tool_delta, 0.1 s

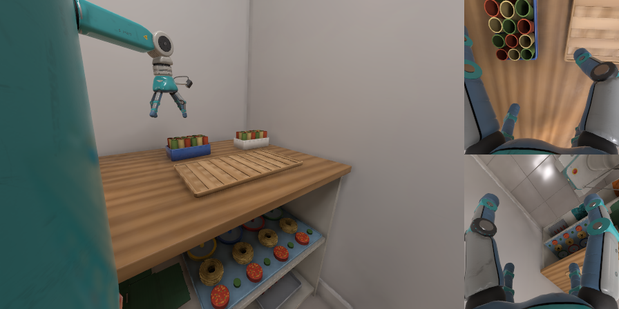R 401 -127 6, 0 100 0, -64 0 77, 126, tips 0 -73 123, 72 0 123, 0 72 123, -72 0 123. L -232 28 590, 1 100 6, 98 0 -18, 104, tips 0 59 124, 96 0 108, 0 -58 124, -94 0 111. Base. Head 50 17. Camera 220, 0 30 96, 100 0 0

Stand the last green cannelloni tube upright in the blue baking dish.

R500500500t500500500i500500500m500500500 L492504490500493500522t500513499i500500500m500485499r497500497 B500500500 E499500
